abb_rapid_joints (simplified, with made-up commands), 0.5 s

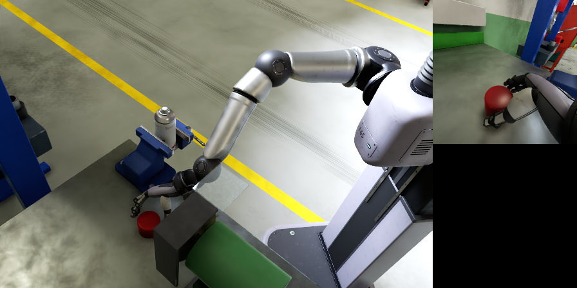R joints 97 2 41 67 42 31 -20, 666 68 834, 32 55 -77, 86 -51 0, 76, tips 13 -5 104, 18 84 105, 4 84 105, -10 85 102. Torso joints 752. Camera 637 536 1652, -16 -65 -74, -99 14 9
MoveAbsJ [97.3,2.1,40.7,67.2,41.9,30.7,-20.0], v10, fine, tool0;
g_MoveTo 76.1;
Set_thumb [12.5,-4.5,104.2];
Set_index [17.8,83.9,105.2];
Set_middle [3.5,84.4,105.1];
Set_ring [-10.3,84.8,102.1];
Set_torso [751.5];

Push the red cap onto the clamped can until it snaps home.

MoveAbsJ [96.4,1.3,40.6,65.6,42.1,30.5,-20.1], v20, fine, tool0;
g_MoveTo 66.1;
Set_thumb [12.5,0.6,104.2];
Set_index [17.8,78.8,105.2];
Set_middle [3.5,79.4,105.1];
Set_ring [-10.3,79.8,102.1];
